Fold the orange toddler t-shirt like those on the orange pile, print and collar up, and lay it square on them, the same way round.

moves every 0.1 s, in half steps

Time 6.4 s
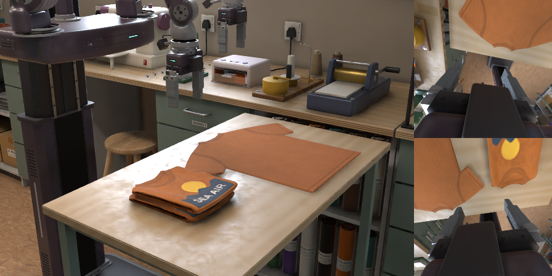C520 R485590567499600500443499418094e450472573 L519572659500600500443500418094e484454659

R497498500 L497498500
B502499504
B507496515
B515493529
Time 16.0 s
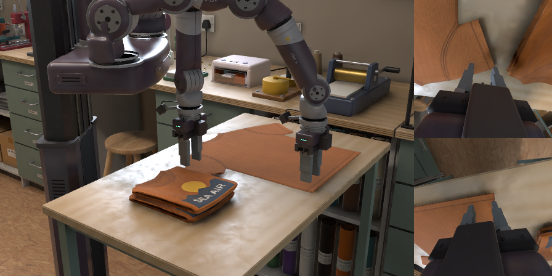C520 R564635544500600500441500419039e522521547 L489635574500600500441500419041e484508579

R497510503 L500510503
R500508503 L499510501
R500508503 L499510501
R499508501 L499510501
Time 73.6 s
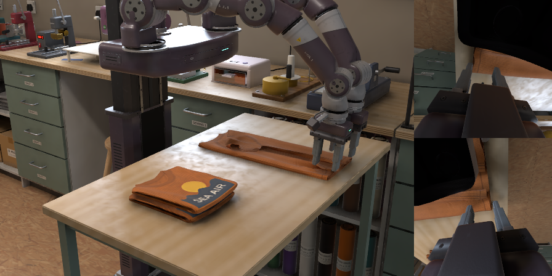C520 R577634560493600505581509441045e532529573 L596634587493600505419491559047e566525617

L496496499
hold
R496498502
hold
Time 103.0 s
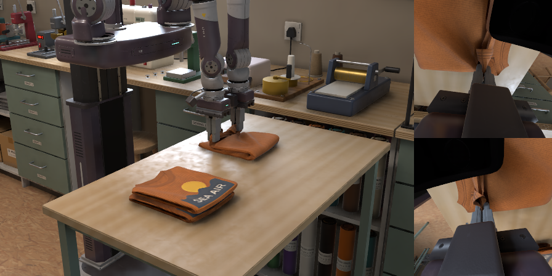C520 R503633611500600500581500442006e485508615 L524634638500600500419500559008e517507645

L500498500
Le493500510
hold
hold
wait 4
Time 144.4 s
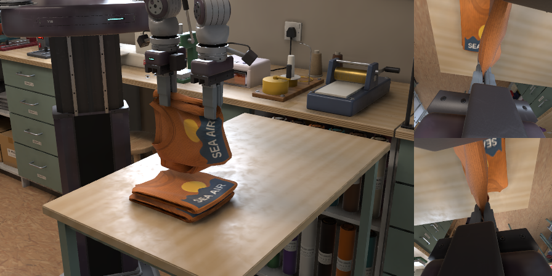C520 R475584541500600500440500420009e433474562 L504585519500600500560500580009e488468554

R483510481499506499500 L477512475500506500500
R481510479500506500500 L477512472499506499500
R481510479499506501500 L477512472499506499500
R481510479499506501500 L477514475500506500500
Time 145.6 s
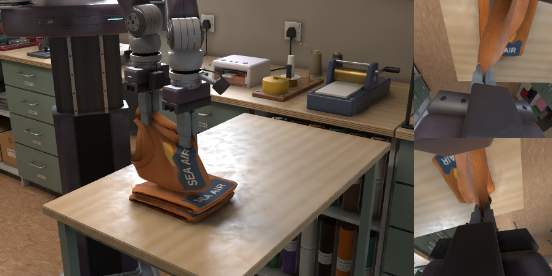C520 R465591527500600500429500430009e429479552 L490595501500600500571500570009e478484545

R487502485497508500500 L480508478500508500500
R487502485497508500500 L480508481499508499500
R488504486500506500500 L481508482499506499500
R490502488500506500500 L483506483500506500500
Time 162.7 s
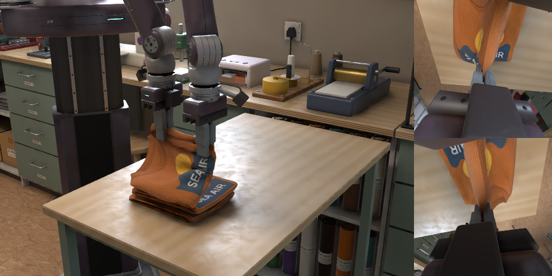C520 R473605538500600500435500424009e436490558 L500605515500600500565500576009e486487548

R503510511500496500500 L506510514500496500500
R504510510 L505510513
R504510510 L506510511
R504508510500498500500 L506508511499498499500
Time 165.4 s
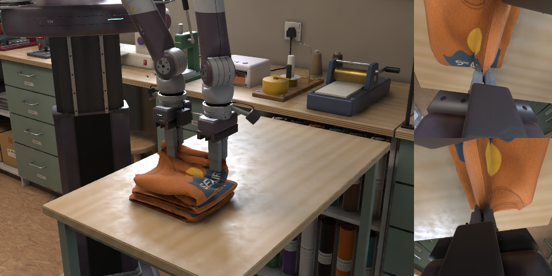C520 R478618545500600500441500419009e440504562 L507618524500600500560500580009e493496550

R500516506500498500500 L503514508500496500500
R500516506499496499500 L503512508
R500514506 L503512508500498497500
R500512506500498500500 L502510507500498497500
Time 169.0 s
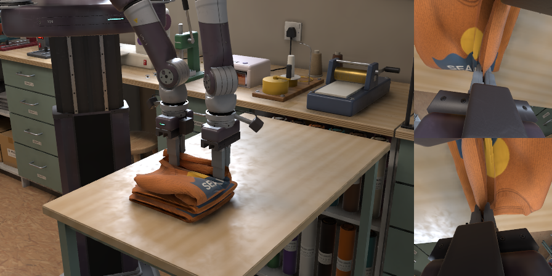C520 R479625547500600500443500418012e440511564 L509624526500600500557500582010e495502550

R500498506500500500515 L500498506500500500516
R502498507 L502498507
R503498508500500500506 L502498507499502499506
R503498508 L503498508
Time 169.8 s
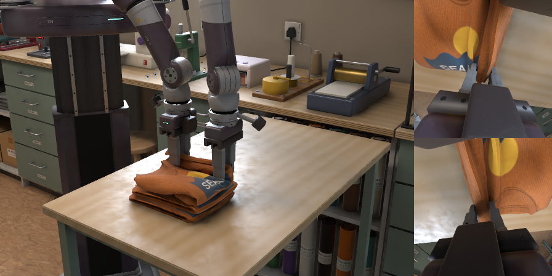C520 R481625550500600500443500418030e441512565 L510624529500600500557500582031e497501551

R504498510 L503498508
R504498510 L504498510
R504498510 L504498510
R503498511 L504498510
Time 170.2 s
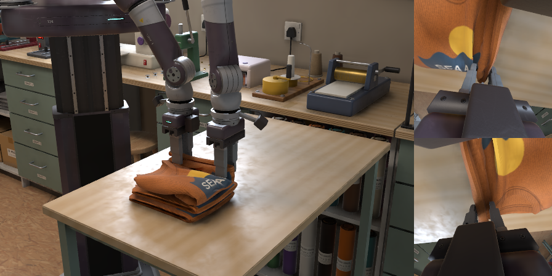C520 R482625552500600500443500418030e441512567 L512624531500600500557500582031e498501552

R503498511 L506498511
R504498510 L506498511
R504498510 L503498511
R503498511 L503498511
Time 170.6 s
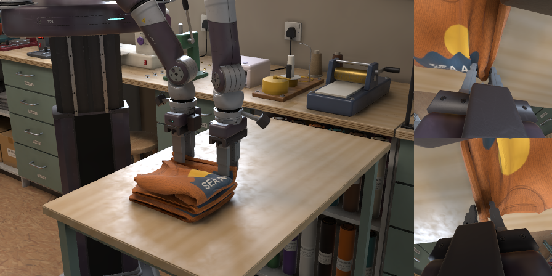C520 R483625554500600500443500418030e442513568 L513624533500600500557500582031e499501553

R503498511 L506498511
R505498513 L506498511
R504498510 L505498513
R502498507
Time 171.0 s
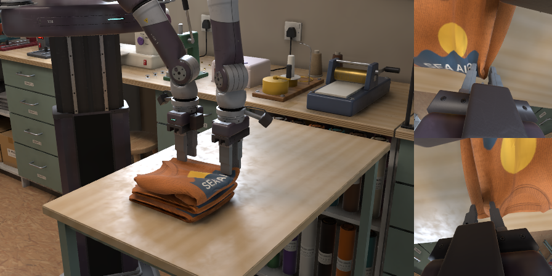C520 R485625556500600500443500418030e443513570 L515624535500600500557500582031e501500554

hold
hold
L499498501
L499498501
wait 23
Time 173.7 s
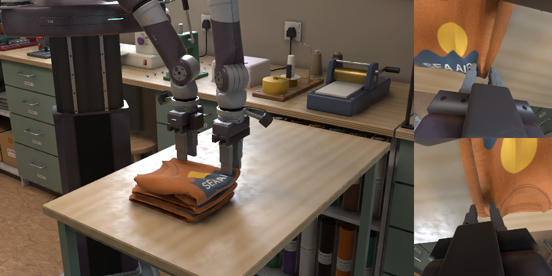C520 R485625556500600500443500418030e443513570 L515624535500600500557500582031e501500554

R500490503 L499490504
R500482506 L500482506
R500474508 L503476508
R502470510501502499500 L504472510
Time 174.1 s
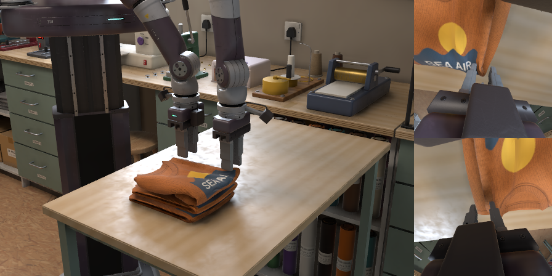C520 R485622557500600500443500418030e443510570 L515621536500600500557500582031e502497555

R503468508 L504468510
R503466508 L504464510
R502462510 L504464510
R502460510 L504462510
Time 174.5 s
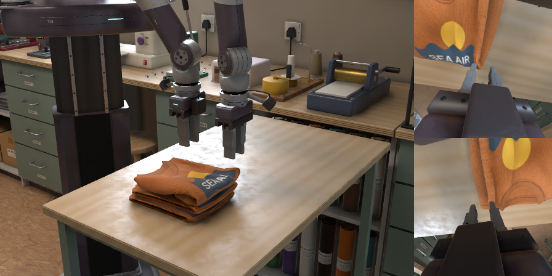C520 R487614558501600500442501418030e443503571 L517614538500600500557500582031e503490557

R500460511 L503462511
R500460511 L503462511
R499462510 L504462510
R499462510 L503464508
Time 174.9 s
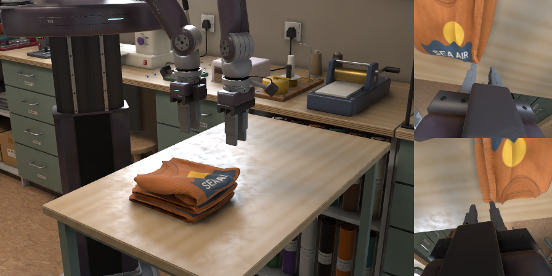C520 R487607560501600500442501418030e443495573 L518607540500600500557500582031e503482559

R497466511 L503466508
R496468510 L502468507
R497472509 L502474507
R497478506 L500480506
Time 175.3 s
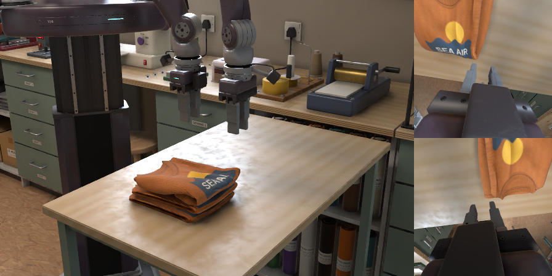C520 R487599562501600500442501418030e442489574 L519600542500600500557500582031e503477561

R497488503 L500488503
L499494501
hold
hold
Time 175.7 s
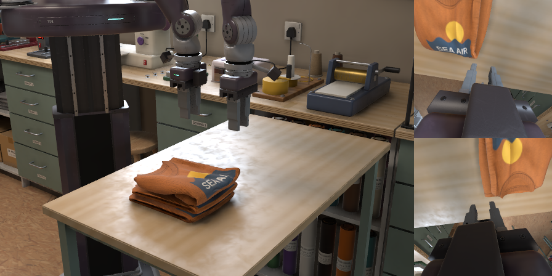C520 R487598562500600501442501418030e442488574 L519598542500600500557500582031e503475562

R488498492499496499500
R481498479499490499500
R477498472500488500500
R475498468499486501500
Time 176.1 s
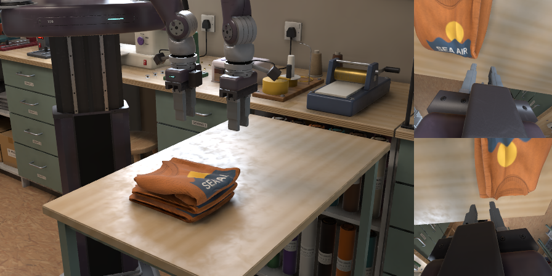C520 R484598558501600500448501414030e441487572 L519598542500600500557500582031e503475562

R471500464499484501500
R469500463500482500500
R468500458500480500500
R466498457497478500500
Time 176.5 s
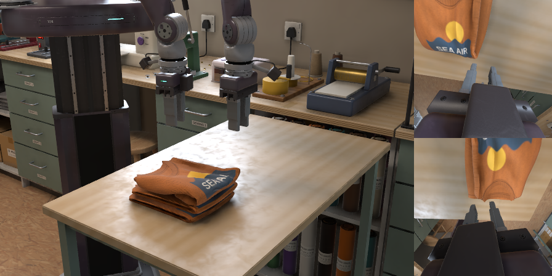C520 R478599549500600500461500408030e438486566 L519598542500600500557500582031e503475562

R466498454497478500500
R466500454499478501500
R465502453500476500500
R465502453500474500500
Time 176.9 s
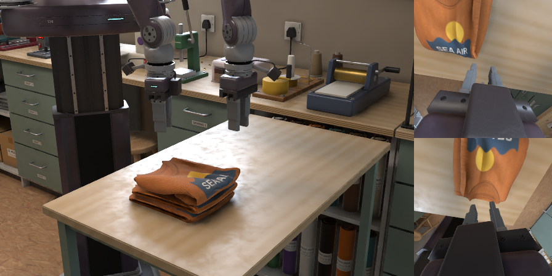C520 R471599538500600500478500402030e435485559 L519598542500600500557500582031e503475562

R465502453499472501500
R466502454497472500500
R468506453499472499500
R469508454500472497500
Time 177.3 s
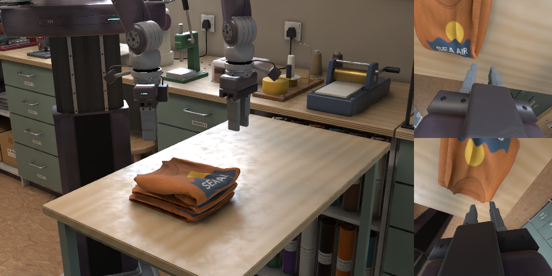C520 R464600527501600500500500400030e431486552 L519598542500600500557500582031e503475562

R472512454500472497500
R476516455498472496500
R476520458500472494500
R478522460500472494500
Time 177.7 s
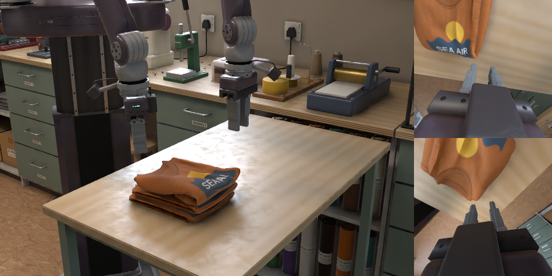C520 R460604517504600502521501402030e427490545 L519598542500600500557500582031e503475562

R479522461500474494500
R482522464501474493500
R485524466501476493500
R486524468501476493500
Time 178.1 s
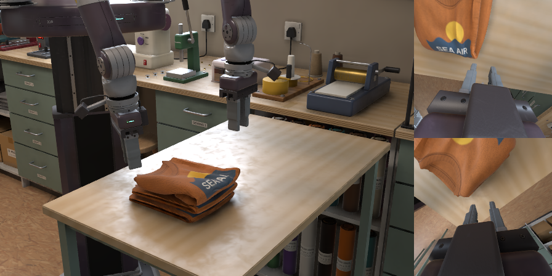C520 R457609510508600504538501407030e423497539 L519598542500600500557500582031e503475562

R487522473500478494500
R489520476500480494500
R490518479500482494500 Le508500494
R491514483500486494500
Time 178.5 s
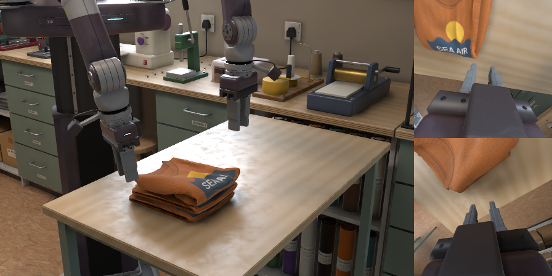C520 R455614504511599507552500414030e420504535 L519598542500600500557500582031e503475561

R494508492
hold
R497498503500500500500
hold
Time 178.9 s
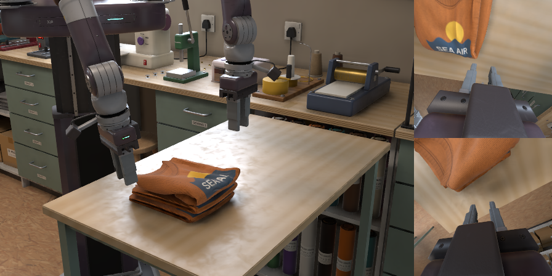C520 R455616503512599507554500416030e419506534 L519598542500600500557500582031e504475561

hold
R497498500500500500540
R497498500500500500540
R499498501499500499540
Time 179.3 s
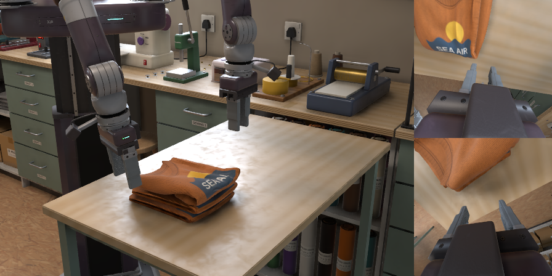C520 R455616503512599507554500416084e419506534 L519598542500600500557500582031e503475561

R497498503499500499523
hold
hold
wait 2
R494492503500502500500 L491498497499494501500
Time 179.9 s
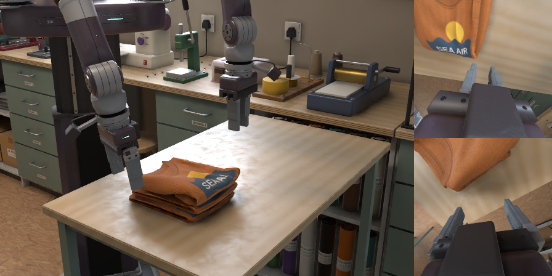C520 R455616503512599507554499416094e419505534 L519598542500600500557500582031e503475561

R489488503500506503500 L488498492499488501500
R486484503500508503500 L486498489500486500500
R483484506500508503500 L484498488500484500503
R482480505497508503500 L483498486500480500500
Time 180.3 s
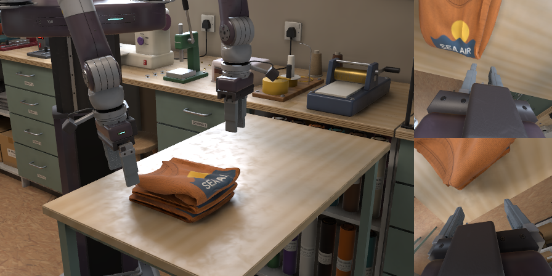C520 R452613504511599506550500413094e418501534 L517598539500600500549500587034e502475560

R480480506497510503500 L481500485500478500500
R479480508499510504500 L478500485500478500500
R479478508500510503500 L477500484500478500503
R478478509500512503500 L478502482500476500500
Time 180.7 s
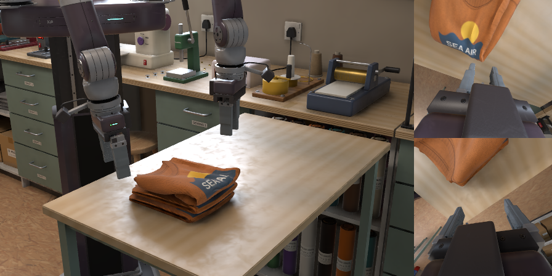C520 R449609505509600504543500410094e417495535 L513599535500600500533500594037e499476557

R478476509499514504500 L477502481500474500500
R476476511499514504500 L477502481499472499500
R475476512499514504500 L475504482499472499504
R475478512500514503500 L475506482500470500500
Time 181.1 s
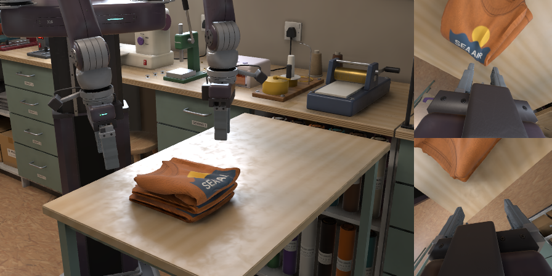C520 R444604507506600502534500406094e416488536 L509600531500600500513500599041e495478555

R476478513500514503500 L474504481500470500500
R476478516500514503500 L474504481500470500500
R478478518500516503500 L474506481500470500504
R475478518502516504500 L475506479499470501500
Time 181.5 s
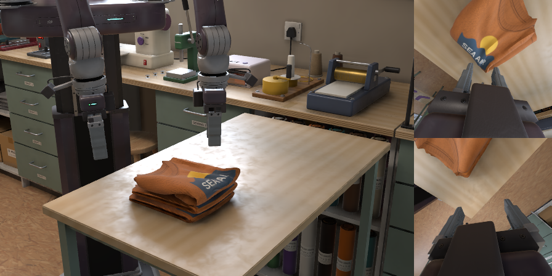C520 R439599509505600501522500403094e414481537 L504602526500600500489500599045e491480552

R475478518502516504500 L475506479499470501500
R475480518500516503500 L475508482500470500500
R476480519500516503500 L474508484500470500504
R476480519501516501500 L477510484499470499500
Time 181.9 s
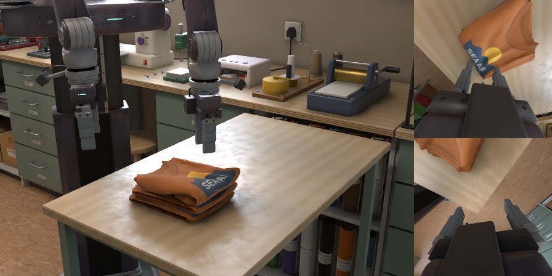C520 R434595513503600501510500401094e412476539 L499604521499600500467500594049e487483549

R478480518501516501500 L477512484499472499500
R476482516500516503500 L477514486500472500500
R476484519500516503500 L478514485499472501503
R476484519501516501500 L478516488500472500500
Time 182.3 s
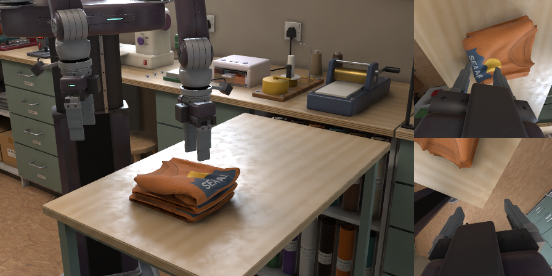C520 R430592516502600500499500400094e410471541 L495607518500600500449500586052e484487547

R479484516500516500500 L480514486500474500500
R481486517499514501500 L478516488500476500500
R481488517500514503500 L481514488497476500500
R482488516501514501500 L484514491497478500500
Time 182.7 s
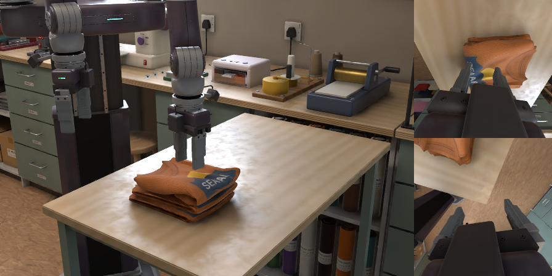C520 R425588520501600500486500401094e408467543 L490611514500600500432500573052e481491545

R483488517501512501500 L484514491500480500503
R485490516501510501500 L486514492500482500500
R486492514500510500500 L487512493500482500500
R488492513499510501500 L487510496500484500500
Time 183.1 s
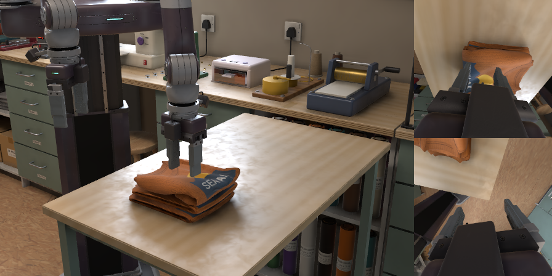C520 R422586522500600500479501402094e406464544 L488614512500600500423500564055e479495544

R489492512499508501500 L489508497500488500500
R494494506500504500500 L494504497
L497500500499498499500
hold
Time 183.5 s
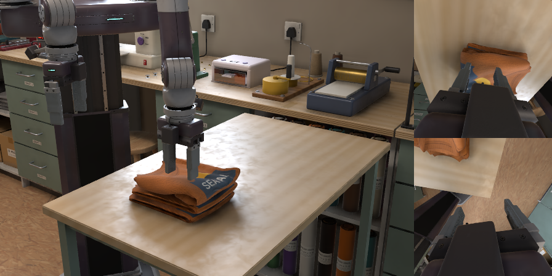C520 R421585524500600500474500403094e405463545 L486616511500600500418500557055e477497544

hold
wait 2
L501498501
R499500504
hold
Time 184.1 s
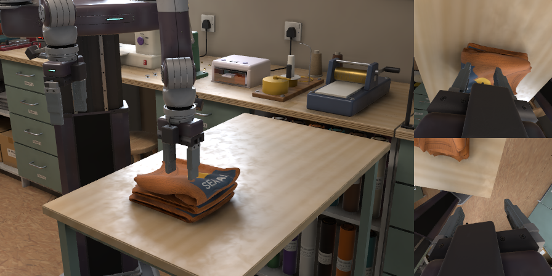C520 R421585524500600500474500403094e405463545 L486616511500600500418500558055e478497544

R500498503
hold
hold
L500500503
L500506503
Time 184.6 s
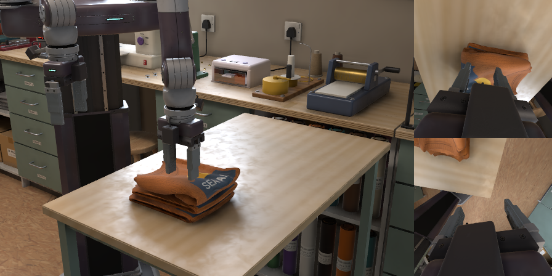C520 R421585524500600500474500403094e406463545 L487616511500600500418500558055e478497544

L499510501
L499508501
L499508501
L499510501
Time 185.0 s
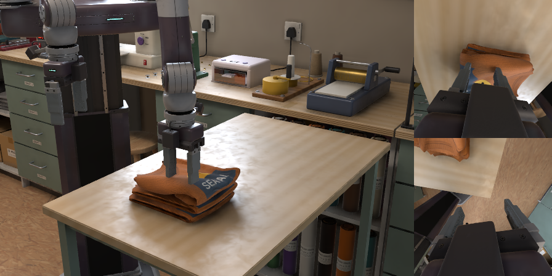C520 R421585524500600500474500403094e405463545 L486619511500600500418500558055e478499544

L499510501
L499508501
L499508504
L499510504
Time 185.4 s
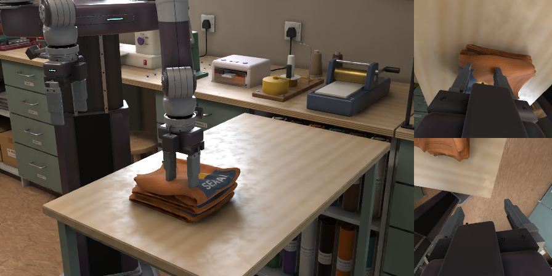C520 R421585524500600500474500403094e405463545 L486621511500600500418500558055e478502544

L499510501
L500510500
L499510501
L500510503
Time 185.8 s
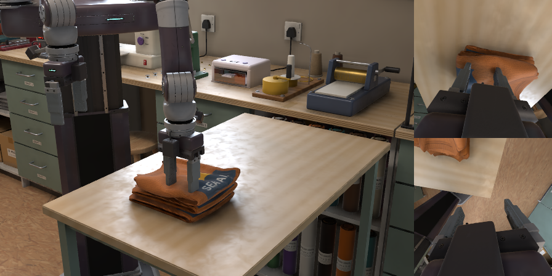C520 R421585524500600500474500403094e405463545 L486624511500600500418500558055e478504544

L499508501499500501500
L499508501
L500510503
L500512503
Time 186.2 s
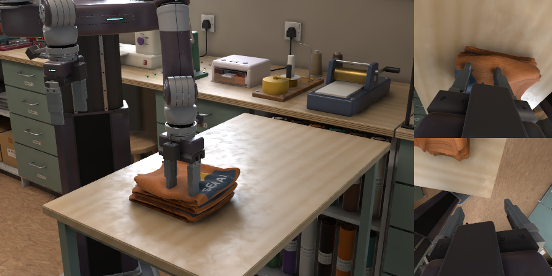C520 R421585524500600500474500403094e405463545 L486626511500600499418500558054e478507544

L497512503
L499510501
L500498503
hold
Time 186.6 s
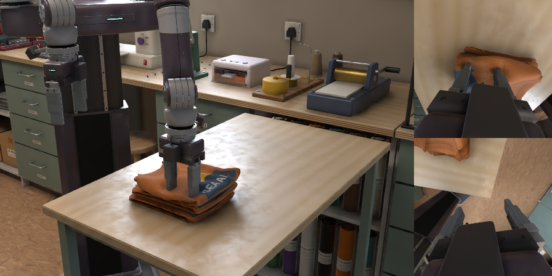C520 R421585524500600500474500403094e406463545 L486627511500600499418500558054e478508544

hold
L499500501
hold
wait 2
L499492501
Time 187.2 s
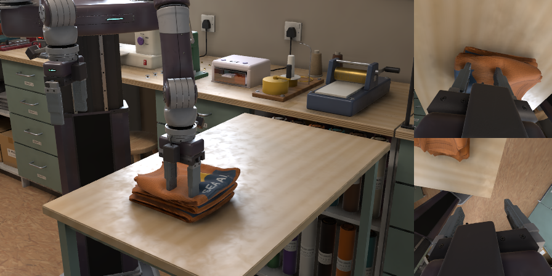C520 R421585524500600500474500403094e406463545 L486627511500600499418500558054e478508544

L499484501
L499476501501500499500
L499474504
L497470503
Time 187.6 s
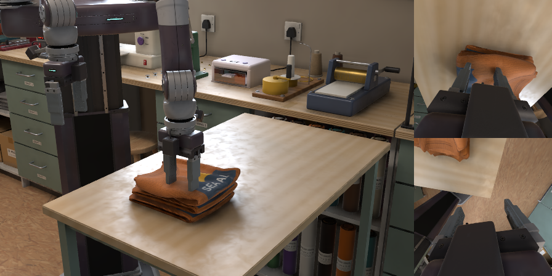C520 R421585524500600500474500403094e405463545 L486622511500600500418500557055e478503544

L499468501
L499464501
L500464503
L499464504
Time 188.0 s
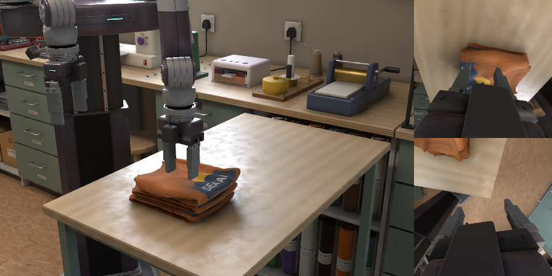C520 R421585524500600500474500403094e405463545 L486615512500600500418500558055e477496544

L500464506
L500464508
L500464511
L500466514
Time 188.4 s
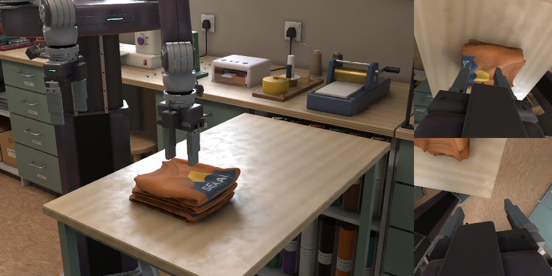C520 R421585524500600500474500403094e405463545 L486607513500600500418500558055e478489545

L502468516503498500500
L502470516
L502472513500500500500
L500478511
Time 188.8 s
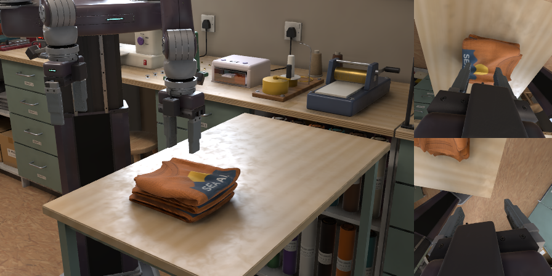C520 R421585524500600500474500403094e406463545 L487602516500600500418500557055e478482547

L500482511
hold
hold
L499498501
hold
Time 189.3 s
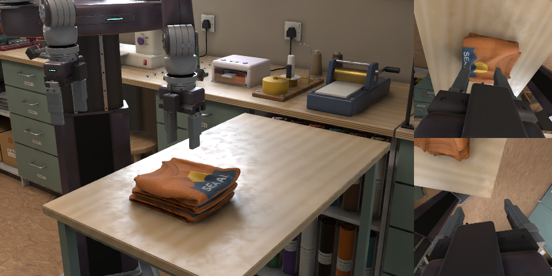C520 R421585524500600500474500403094e406463545 L487600517500600500418500557055e478480548

L499496504
L500494514500498500500
L501490523500494500504
L502488530500492500500
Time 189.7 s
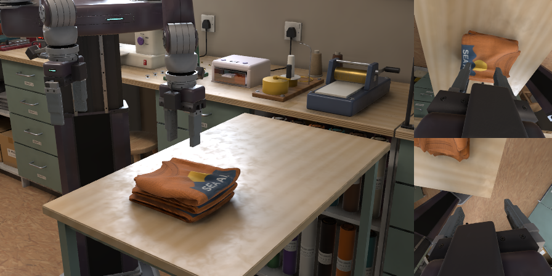C520 R421585524500600500474500403094e405463545 L487599519500600500417500555058e478478548

L504486537500492500504
L505484541500490500500
L505482544500488500504
L503482547500488500500
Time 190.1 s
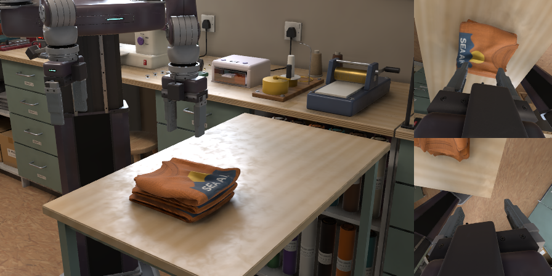C520 R421585524500600500474500403094e406463545 L488595527500600500413500549066e480473552

L504482551501488501504
L506480552501486501500
L506478555501486499504
L506478555501486499500
